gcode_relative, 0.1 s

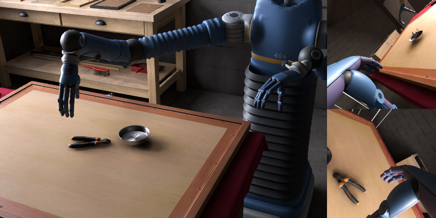R 914 -601 187, 1 -9 -100, 91 41 -3, 116, tips 15 -27 139, 23 111 142, 6 110 142, -11 112 138. L 640 71 175, 37 -21 -91, -78 46 -42, 116, tips 15 27 139, 23 -111 142, 6 -111 142, -10 -111 137. Camera 2034 338 894, -79 -40 -46, -43 90 -4

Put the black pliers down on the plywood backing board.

M2
